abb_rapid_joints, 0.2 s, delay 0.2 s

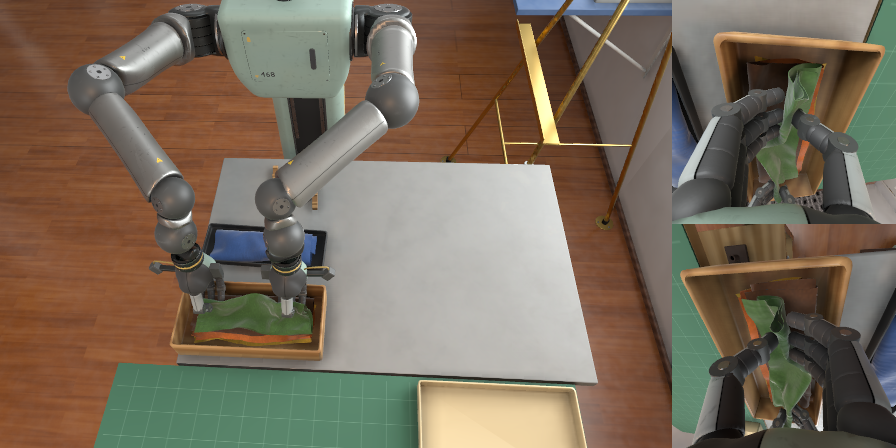R joints 110 20 -119 75 -66 18 -34, 667 -148 856, 14 5 -99, -99 0 -14, 9, tips 0 -15 145, 23 12 146, 0 12 146, -23 12 146. L joints 109 5 -118 67 -66 20 -27, 669 37 856, 15 -4 -99, 99 -1 15, 2, tips 0 14 145, 23 -9 147, 0 -6 145, -23 -9 147. Torso joints 604. Base. Camera 1105 197 1870, -54 -6 -84, -6 100 -4
T_ROB_R: MoveAbsJ [110.1,20.2,-118.8,75.5,-66.2,18.0,-33.6], vmax, fine, tool0;
T_ROB_R: g_MoveTo 8.7;
T_ROB_R: Set_thumb [0.0,-14.6,145.0];
T_ROB_R: Set_index [23.0,11.7,146.3];
T_ROB_R: Set_middle [0.0,11.8,146.0];
T_ROB_R: Set_ring [-23.0,12.0,146.2];
T_ROB_L: MoveAbsJ [108.6,5.2,-118.0,66.6,-66.3,20.3,-26.9], vmax, fine, tool0;
T_ROB_L: g_MoveTo 2.3;
T_ROB_L: Set_thumb [0.0,14.1,145.1];
T_ROB_L: Set_index [23.0,-8.9,146.5];
T_ROB_L: Set_middle [0.0,-5.9,144.7];
T_ROB_L: Set_ring [-23.0,-8.9,146.8];
Set_torso [603.9];
Set_base [0.0,0.0,0.0];

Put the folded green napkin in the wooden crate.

T_ROB_R: MoveAbsJ [110.9,20.9,-118.3,77.0,-66.5,17.5,-33.0], vmax, fine, tool0;
T_ROB_R: g_MoveTo 18.8;
T_ROB_R: Set_thumb [0.0,-19.9,145.0];
T_ROB_R: Set_index [23.0,18.2,146.3];
T_ROB_R: Set_middle [0.0,19.0,146.4];
T_ROB_R: Set_ring [-23.0,18.2,146.2];
T_ROB_L: MoveAbsJ [109.4,6.0,-117.3,68.4,-66.6,19.3,-26.1], vmax, fine, tool0;
T_ROB_L: g_MoveTo 15.9;
T_ROB_L: Set_thumb [0.0,18.8,144.8];
T_ROB_L: Set_index [23.0,-17.0,146.5];
T_ROB_L: Set_middle [0.0,-16.7,146.9];
T_ROB_L: Set_ring [-23.0,-16.9,146.8];
Set_base [-0.1,0.1,0.0];
